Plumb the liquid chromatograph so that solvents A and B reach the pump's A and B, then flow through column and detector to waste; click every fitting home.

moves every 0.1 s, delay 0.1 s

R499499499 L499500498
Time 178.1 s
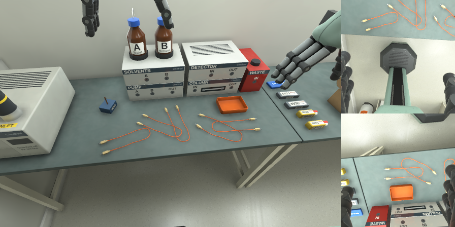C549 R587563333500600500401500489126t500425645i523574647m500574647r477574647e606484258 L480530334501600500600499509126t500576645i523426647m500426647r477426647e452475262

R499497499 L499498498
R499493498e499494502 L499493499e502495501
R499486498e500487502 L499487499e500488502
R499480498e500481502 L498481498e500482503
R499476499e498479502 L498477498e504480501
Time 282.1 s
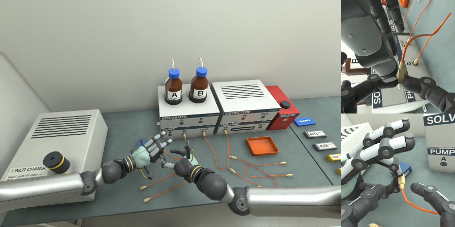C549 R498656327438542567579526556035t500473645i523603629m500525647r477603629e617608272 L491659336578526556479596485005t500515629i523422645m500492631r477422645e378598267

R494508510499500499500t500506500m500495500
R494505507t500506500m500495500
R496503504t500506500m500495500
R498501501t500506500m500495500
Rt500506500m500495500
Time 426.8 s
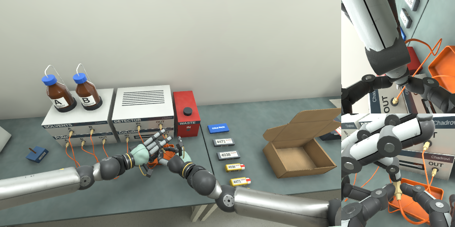C549 R493658332442542570580515557004t500488644i523587641m500509646r477582644e609619263 L489658337576534555472594480018t500520628i523409638m500484630r477410639e377597265

R511505507500505497500 L477491486498500502500t500509500i500491493m500490500r500491493e482482488
R520510514500510494500i500501499 L468492485496500505500t500505500i500494495r500494494e479474486
R529516521500514492500 L461494486493500510500
R533519525501517491500e488509499 L456496489491500513500i500498498r500496496
R536521526503518491500e483513500 L452497490490500515500r500498498
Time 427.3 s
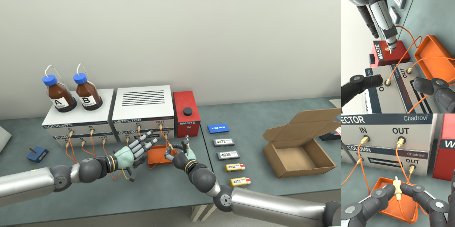C549 R504665340459547578590507543004t500488644i523584643m500509646r477581644e608621262 L473655330572547552462588473039t500529628i523399630m500472630r477402633e367586258

R537521527504519491500e479514499 L452497491489501516500
R536521527505518492500e476515499 L457497491489501515500
R532520527505516493500e475513502 L466498493491500512500r500495495
R526519526505514494500e476511505 L478499495494500508500
R516515525504509497500 L490499498497500504500
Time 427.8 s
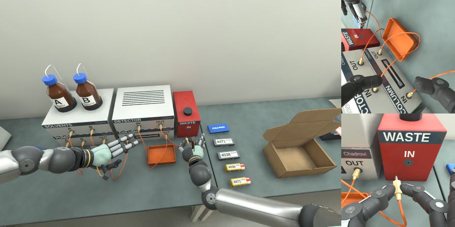C549 R524677357495543590599490510004t500488644i523583644m500509646r477581644e595628263 L449655325557572540442570458040t500530629i523398629m500472630r477403634e359570250

R507513522502504498500
R502509517501502499500
R501506510
R500502504
hold
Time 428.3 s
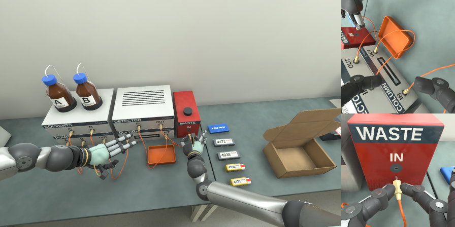C549 R526682365500541591599488506004t500488644i523583644m500509646r477581644e590630265 L449655325556573540441568457040t500530629i523398629m500472630r477402633e359569249

R501499499
L501499499
Rt500535477i500506496r500499500
hold
L501499499
Ri500505497r500498501 L502499499
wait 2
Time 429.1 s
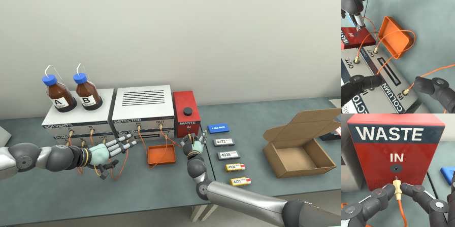C549 R526682365499541591599488506004t500488644i523585642m500509646r477580644e590630265 L449655325556573540441568457040t500530629i523398629m500472630r477402633e359569250

hold
R500499502501501500500
R500499506502502501500
R499499507503502501500
R499499506502502500500
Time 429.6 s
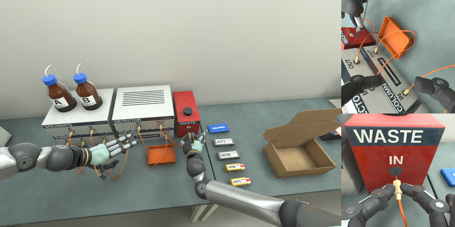C549 R526682367501540592599488504004t500488644i523588641m500509646r477578645e589630266 L449655325556573540441568457040t500530629i523398629m500472630r477402633e359569250

R500500506
R501499506
R500499506
R500498506
R500497508
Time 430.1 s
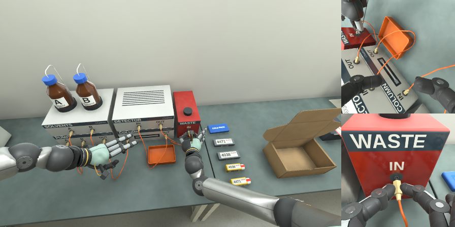C549 R525682370502539592599488503004t500488644i523588641m500509646r477578645e585631268 L449655325556573540441568457040t500530629i523398629m500472630r477402633e359569250

R500497510e497498509
R500498509
hold
hold
Rt500534478m500450454r500499500
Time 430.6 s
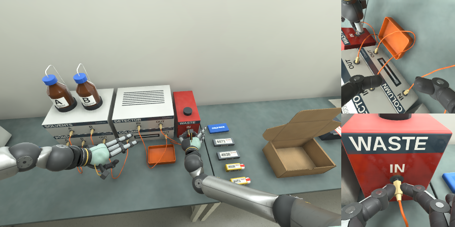C549 R525682372502539592599488503003t500488643i523588641m500509646r477578645e585630269 L449655325556573540441568457040t500530629i523398629m500472630r477402633e359570251

R500498505
R501498502
R501498501
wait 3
R500499501t500519491m500469481
Rt500501500m500499500
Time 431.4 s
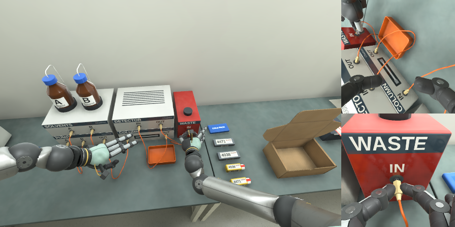C549 R525682371502539592599488502004t500488644i523588641m500510646r477577645e586630268 L449655325556573540441568457040t500530629i523398629m500472630r477402633e359569250

Rt500499500m500500501
R501499501m500499500
Rt500499499m500499499
R501499498t500499500m500499499
R502499489t500496500m500502499
R503500482m500502499
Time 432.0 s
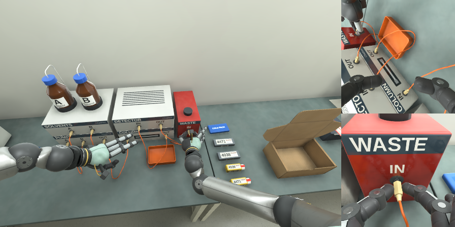C549 R526682369502539592599488502010t500485644i523588641m500513647r477577645e586630267 L449655325556573540441568457040t500530629i523398629m500472630r477402633e359569249

R502500486t500497500m500502499
Ri500505497m500503500r500508496
Ri500506496m500503500r500516491
Rt500500501i500511491r500517491
Rt500500501i500509493r500516490
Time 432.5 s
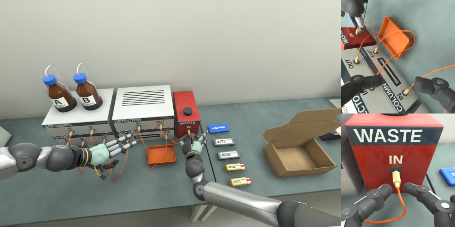C549 R526682366502539592599488503016t500482644i523592638m500516646r477587640e587631265 L449655325556573540441568457040t500530629i523398629m500472630r477402633e359569250

Ri500509493r500511492
Rt500501500i500506495m500497500r500507494
R501498499t500504500m500496500r500504496
Rm500496500
R501499500t500504500m500496500
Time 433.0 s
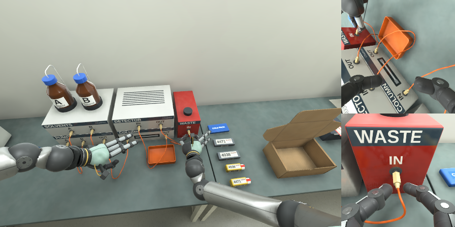C549 R526682366502539592599488503012t500484645i523602630m500513646r477599632e587631265 L449655325556573540441568457040t500530629i523398629m500472630r477402633e359569250

Rt500504500m500496500
Rt500504500m500496500
R501499499t500504500m500496500
Rt500504500m500496500
Rt500499500m500499500
Rt500508496i500499501m500487494r500503498
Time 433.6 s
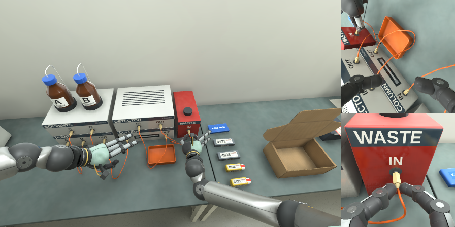C549 R526682366502539592599488503003t500489645i523602629m500509647r477598633e587631265 L449655325556573540441568457040t500530629i523398629m500472630r477402633e359569250

Rt500517492i500496504m500475486r500499500
Rt500523488i500493506m500467479r500496503
Ri500492506r500494505
R501499502i500493505r500494505
R500499504i500494505r500493505
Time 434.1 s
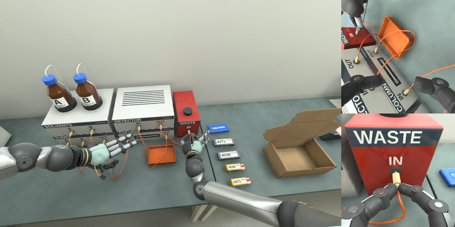C549 R526682366502539592599488503000t500490644i523597634m500507646r477596635e587631265 L449655325556573540441568457040t500530629i523398629m500472630r477402633e359569250

R500498507i500493504
R500497510i500493504
R500496512i500494504r500496502e497498509
R500496514i500493504r500495503e497497510
R500496516
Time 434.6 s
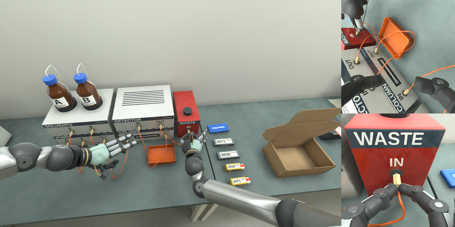C549 R525682368502539592599488503000t500491644i523586641m500507645r477588640e587631268 L449655325556573540441568457040t500530629i523398629m500472630r477402633e359570251

R499496518i500497502r500495503
R499497517i500498501
R499496519
R499496520502500501500t500519490i500500499m500469481r500499500
R499496519i500499500
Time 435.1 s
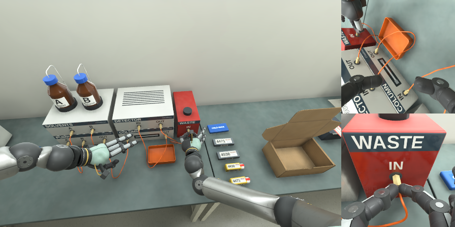C549 R525682371503540592599488502000t500492643i523581644m500507645r477582644e586630270 L449655326556573540441569457040t500530629i523398629m500472630r477402633e359570252

R500498512
R501500506i500497501r500498501
R501501501
R501501498
R501501498
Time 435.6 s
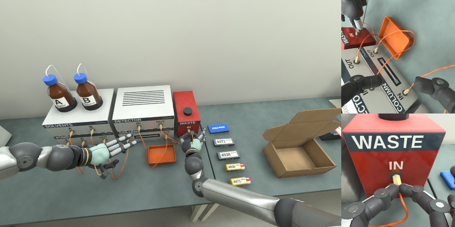C549 R526682369503538592599488502000t500493643i523578645m500508645r477580644e586631267 L449655325556573540441568457040t500530629i523398629m500472630r477402633e359570250

hold
hold
hold
R501501499t500517491r500499500
R501501498t500510495i500507497m500478487r500505497
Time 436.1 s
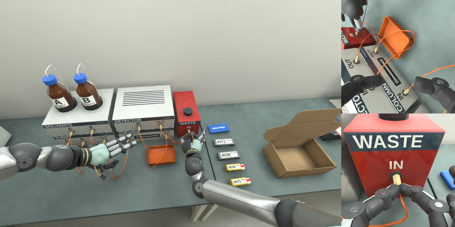C549 R526681368503538593599489502000t500494642i523578645m500507646r477579645e586631266 L449655325556573540441568457040t500530629i523398629m500472630r477402633e359569250

R501502498t500497500i500517491m500495496r500514492
Rt500488502i500519489m500509500
Rt500486503i500515490m500511501r500516489
Rt500486503i500510492m500512502r500512491
R501500498t500493501i500507494m500506501r500510492
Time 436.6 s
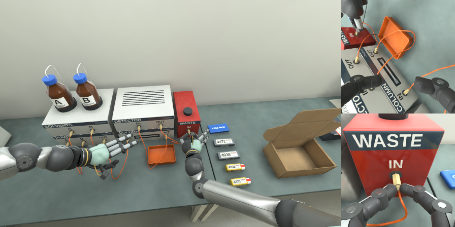C549 R526682368503538592599488502007t500487644i523596635m500512645r477593637e586631266 L449655325556573540441568457040t500530629i523398629m500472630r477402633e359569250

R501500497t500498500
Rm500499500
Rt500501500m500499500
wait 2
Rt500503500m500497500
R501499500t500505500m500496500
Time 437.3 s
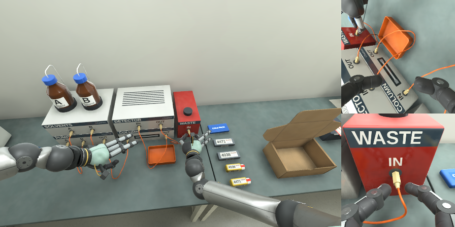C549 R526682367503538592599488502018t500481645i523602629m500517646r477603629e586631266 L449655325556573540441568457040t500530629i523398629m500472630r477402633e359569250

Rm500496500
Rt500505500m500496500
Rt500505500m500496500
Rt500505500m500496500
Rt500505500m500495500
